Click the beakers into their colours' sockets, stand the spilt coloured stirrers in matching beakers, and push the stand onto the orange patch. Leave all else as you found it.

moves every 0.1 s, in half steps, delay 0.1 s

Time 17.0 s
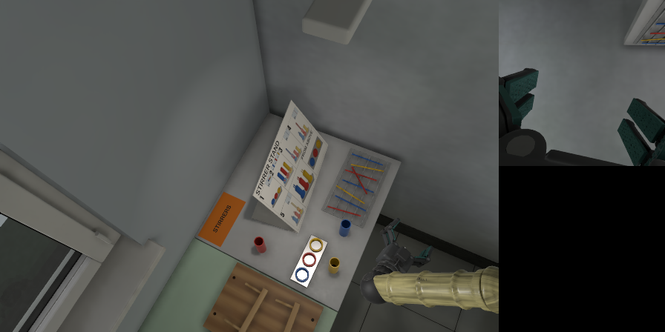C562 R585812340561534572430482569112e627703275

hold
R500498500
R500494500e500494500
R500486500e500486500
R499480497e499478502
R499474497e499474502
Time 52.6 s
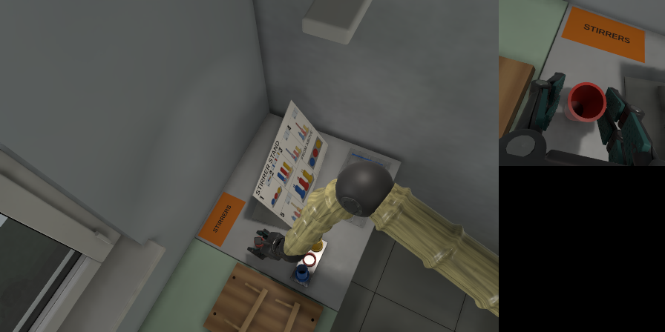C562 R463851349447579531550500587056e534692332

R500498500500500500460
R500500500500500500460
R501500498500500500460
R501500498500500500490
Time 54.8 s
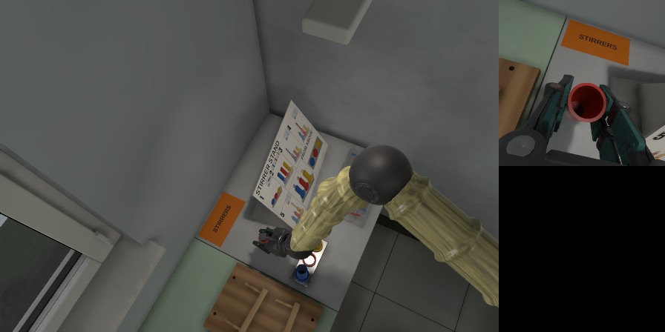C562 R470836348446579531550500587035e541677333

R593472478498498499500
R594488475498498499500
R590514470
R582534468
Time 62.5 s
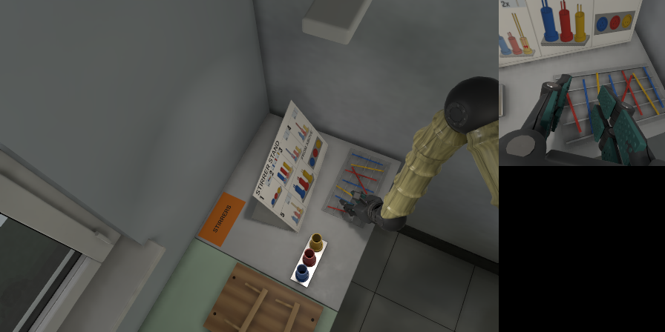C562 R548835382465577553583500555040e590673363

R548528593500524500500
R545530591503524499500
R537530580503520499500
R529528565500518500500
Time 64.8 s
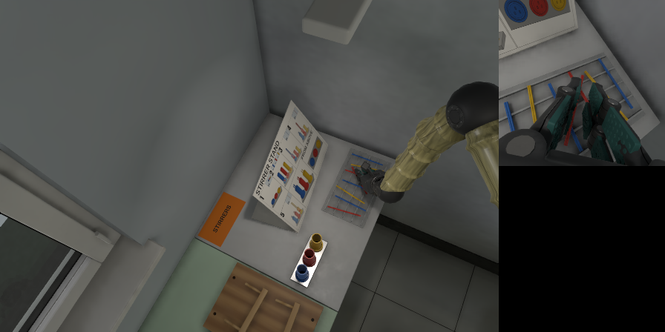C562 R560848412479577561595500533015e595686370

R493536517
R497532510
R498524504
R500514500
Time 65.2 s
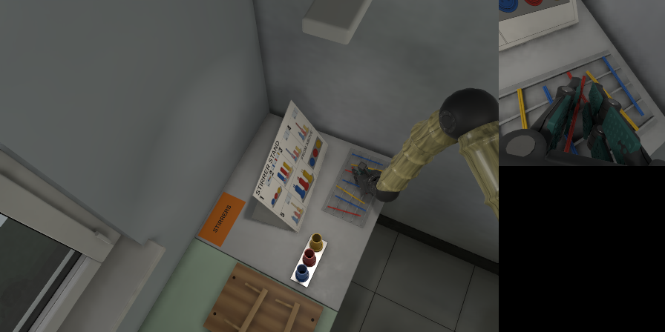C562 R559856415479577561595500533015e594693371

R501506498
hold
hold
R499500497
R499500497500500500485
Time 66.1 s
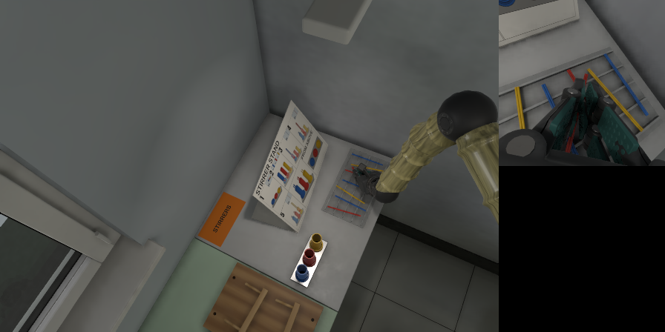C562 R559857415479577561595500533005e594694371

R500492500
R501486498
R499474497
R499468497
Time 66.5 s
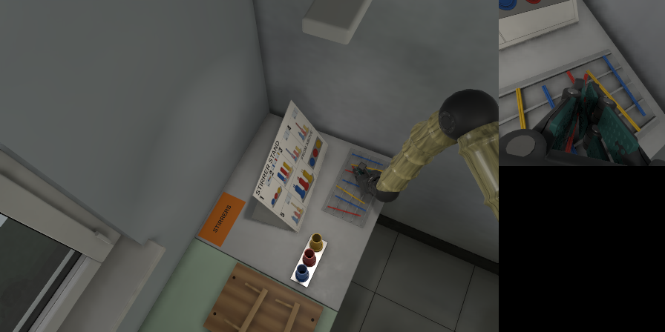C562 R559855415479577561595500533005e594693371

R501472498
R500480500
R500490500
hold
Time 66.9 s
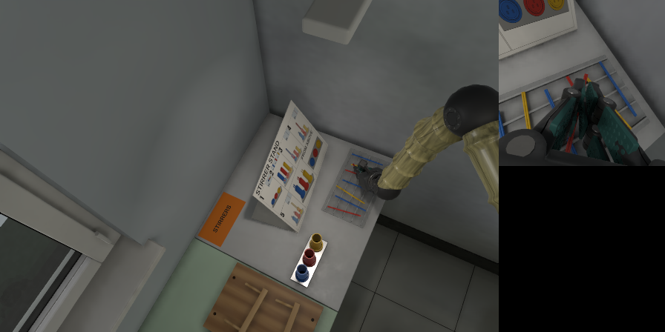C562 R560850415479577561595500533005e595688370

hold
hold
R497494494496504503500
R494486486489510508500
R492474473481518515500
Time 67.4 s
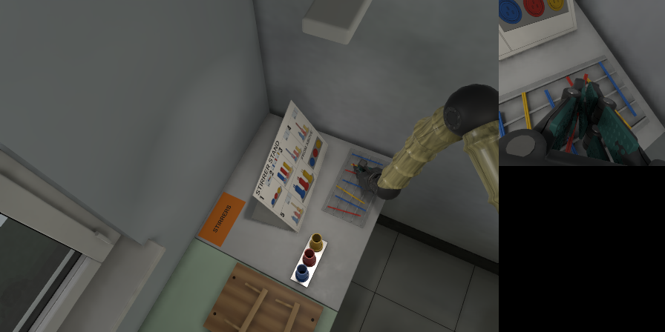C562 R559849414479577560595502530005e597686370

R487466460472528519500
R480456444466540525500
R472452429464548531500
R466452419464554531500
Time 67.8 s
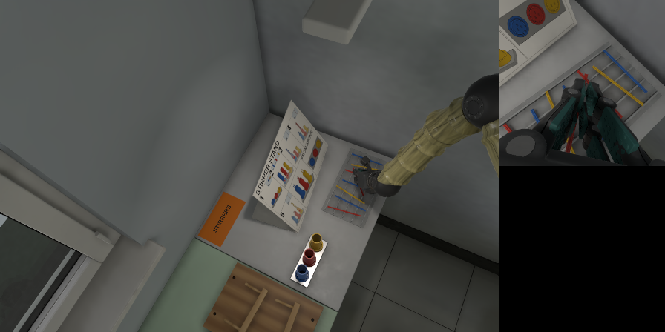C562 R556842406479584550598519510005e604679370

R461452414466556530500e543466495
R458454412469558529500e546478499
R455458409469558529500e552492505
R456460407472560528500
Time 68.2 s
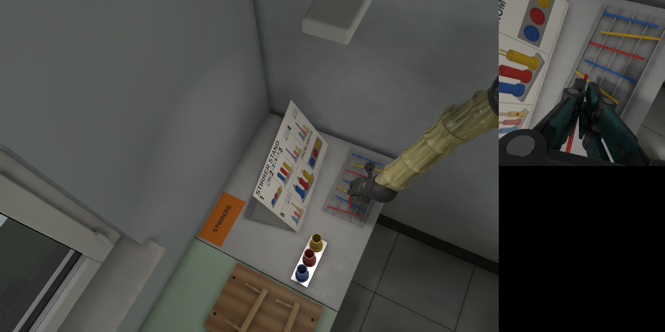C562 R547831386477590536583538459005e616672369

R454462406474560529500
R450466406475560530500
R449470408477560531500
R448474410477558531500
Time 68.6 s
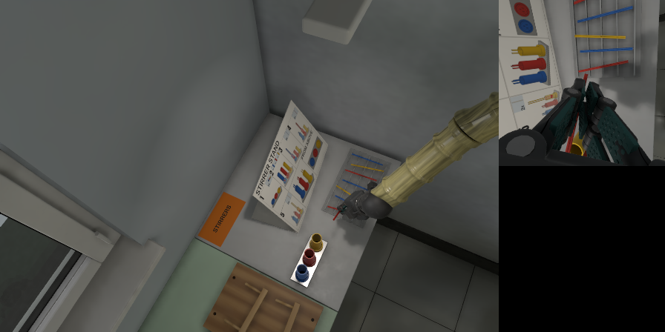C562 R537823366472591531546541421005e627679373

R446476413478558534500
R444480417477558535500
R443486418477556540500
R442494425478552543500
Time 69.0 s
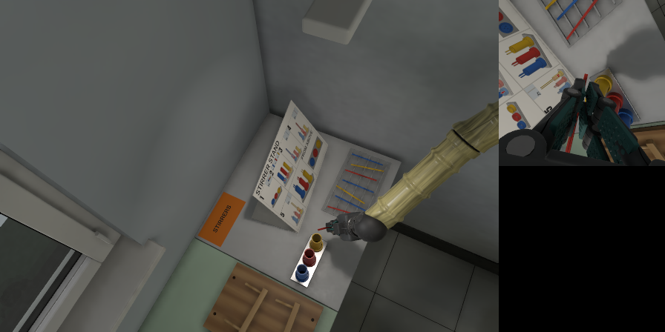C562 R526818348464588530498531405005e628693377

R442500434479548545500
R447506450479540545500
R456512463483532541500
R468512479489520530500
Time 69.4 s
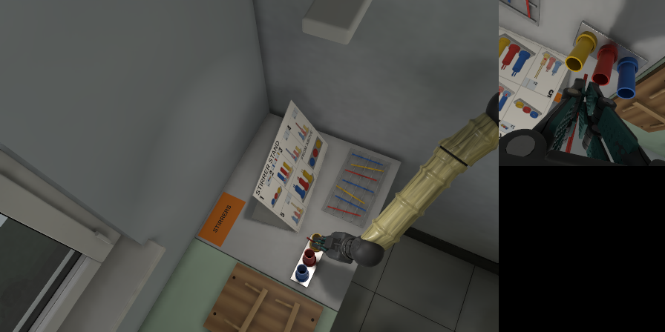C562 R515818337451581531462513408005e624705378

R480510487493510521500
R491506495496504512500
hold
hold
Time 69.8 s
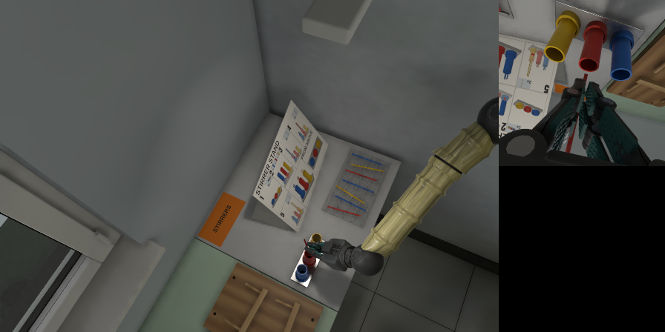C562 R510820334441574532451500413005e624713379

hold
hold
hold
R500502500
hold
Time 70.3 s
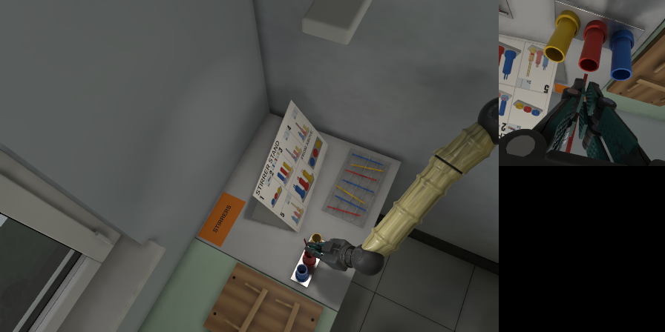C562 R510820334441574532452500412005e624713379

hold
hold
R502506496499500497500
R503516495
R505532496499500497500
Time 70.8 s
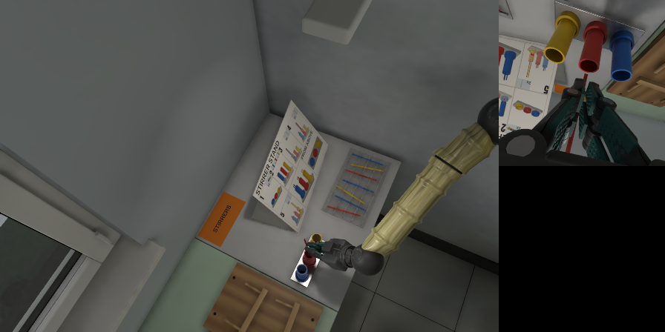C562 R511821334442575532452500412005e623713379

R505542496499500497500
R506546497
R505542496
R505532496
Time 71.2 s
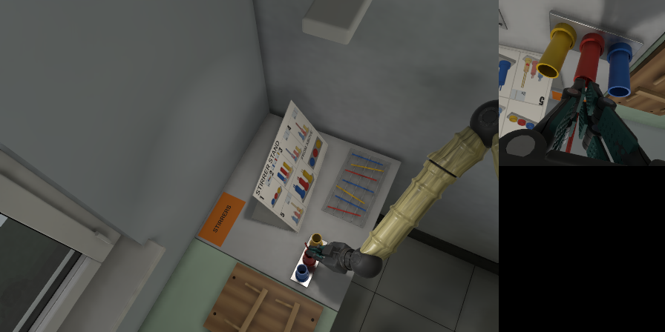C562 R512830333443576532452500413005e619719379

R504520497
hold
R501502498
hold
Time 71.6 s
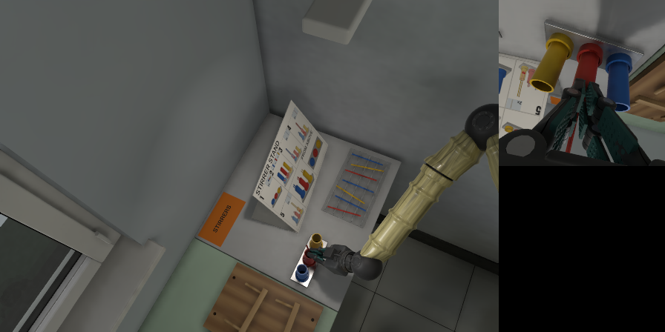C562 R512834333443576532452500413005e619720379

hold
R498498499500500500510
R498498499500500500509
hold
hold
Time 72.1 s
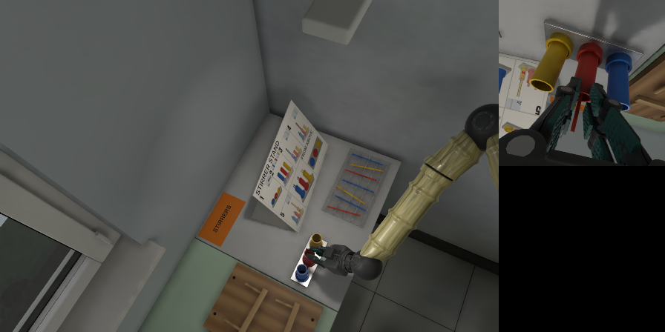C562 R512834333443576532452500413015e619720379

R501498498
R507492495
R516480490
R529462484
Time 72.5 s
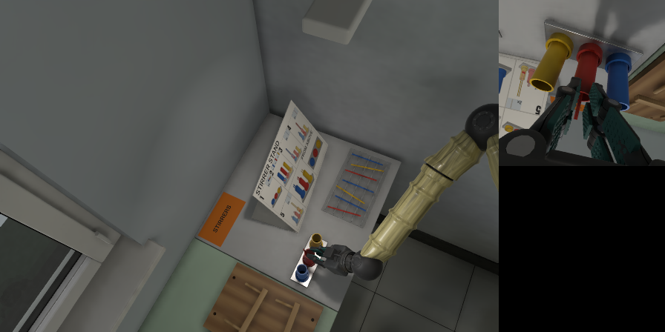C562 R513833332443576532452500412015e621719379

R537450481501496498500
R538458488510480485500
R533476502521464473500
R531490514528452467500
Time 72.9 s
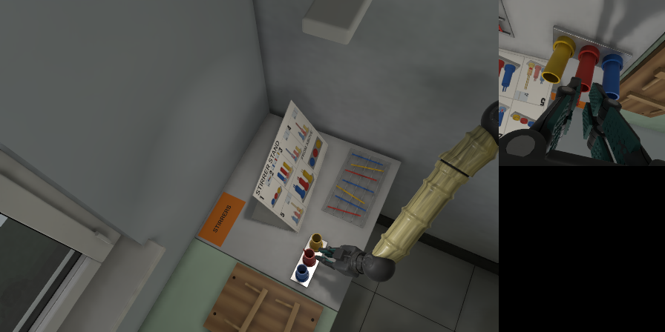C562 R521824330445578530461507408015e627711379

R533500527530446468500
R539504534532444469500
R539506538533442472500
R538510540532442474500
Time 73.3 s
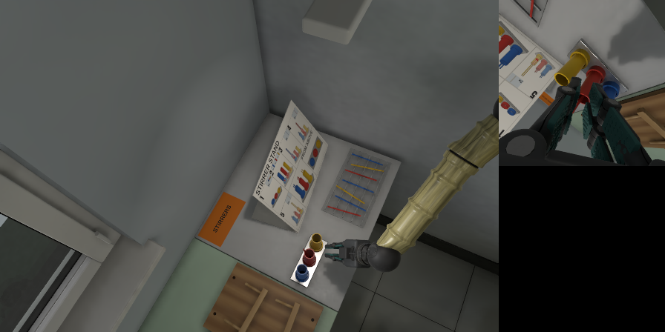C562 R529825335451583527503533406015e630699378

R537512542532442474500
R538514545533442476500
R538514545533442476500
R539516545533442476500
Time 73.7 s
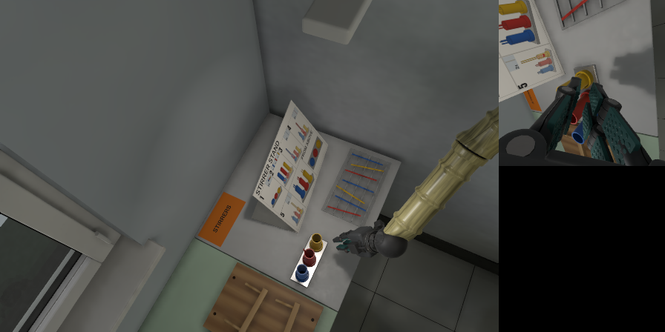C562 R537828344454585526548549427015e628687375

R537516546533442479500
R537518546533442479500
R537520546533440479500
R536520548533442481500
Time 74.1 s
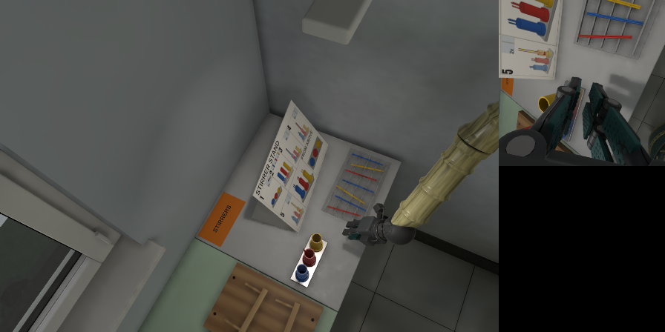C562 R545831355455585527580552469015e622678372

R536520548533442481500
R536522548534442482500
R532524546536442483500
R531526544536442483500
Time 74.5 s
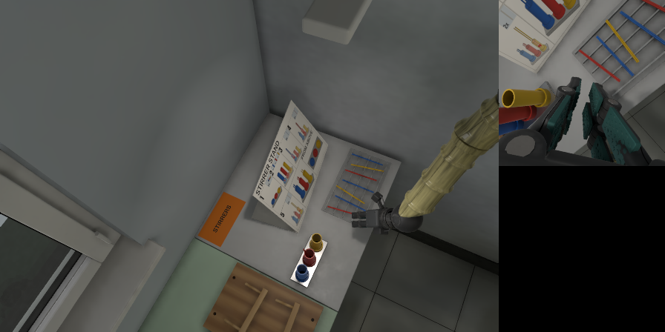C562 R552835364454584528589544513015e617675371

R530524545538444484500
R530526545539444486500
R525528543539446486500
R519526537538454488500
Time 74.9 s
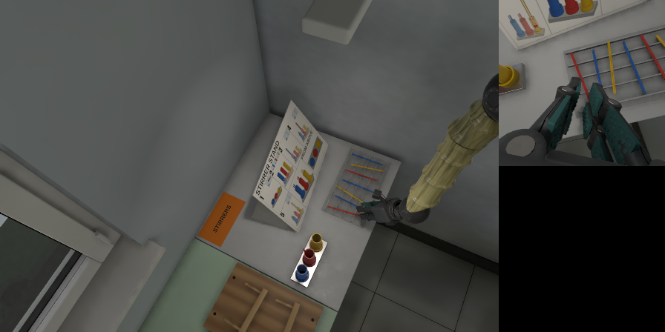C562 R559842375450581531574521564015e608678371

R512524529533462493500
R507516517522472496500
R507510508514484498500
R503504504507494499500
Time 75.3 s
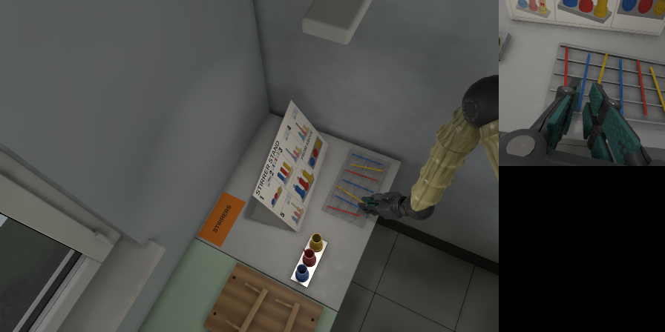C562 R562847381446577534555502583015e602683371

hold
hold
hold
hold
